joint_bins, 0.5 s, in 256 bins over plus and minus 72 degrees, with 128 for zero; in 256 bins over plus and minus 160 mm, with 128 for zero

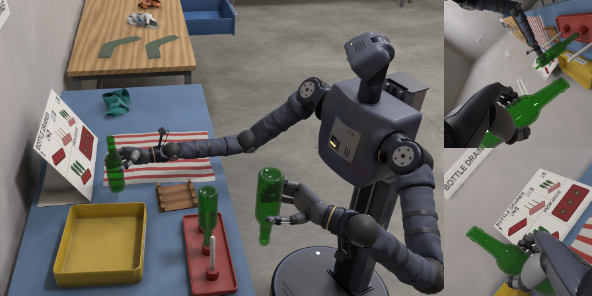R joints 35 24 -4 60 10 -6 102, 788 -415 162, 89 46 0, 46 -89 1, 54, tips 15 11 124, 21 80 125, 4 81 125, -13 81 121, -27 88 110. L joints 39 50 -5 106 112 -55 -122, 581 239 407, 92 -38 0, 38 92 0, 54, tips 16 -12 124, 21 -81 125, 4 -81 125, -12 -81 122, -27 -80 109. Torso joints 665. Base. Camera 1077 889 1163, -40 -71 -58, -88 47 2

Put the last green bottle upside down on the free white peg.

119 131 132 152 108 134 108 105 128 128 128 128 128 128 128 128 128 128 128 128 128 128 128 140 102 115 96 147 90 93 104 128 128 128 128 128 128 128 128 128 128 128 128 128 128 128 128 128 128 128
